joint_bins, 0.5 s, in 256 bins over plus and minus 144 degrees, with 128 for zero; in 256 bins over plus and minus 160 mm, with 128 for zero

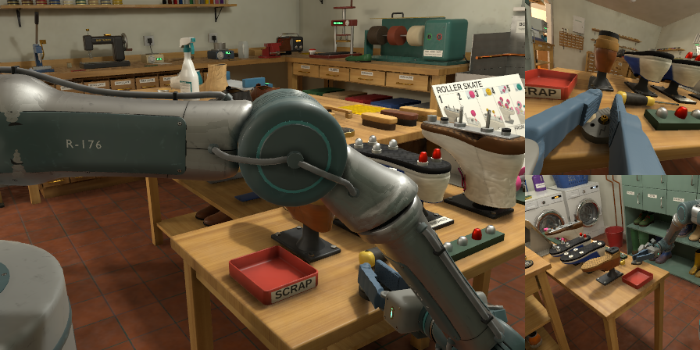R joints 54 87 57 74 98 40, 567 -336 33, 60 80 -4, 80 -60 -10, 18. Torso joints 176. Camera -144 -575 447, 79 53 -31, 55 -84 -3

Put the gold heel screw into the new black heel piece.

128 129 128 128 128 128 52 128
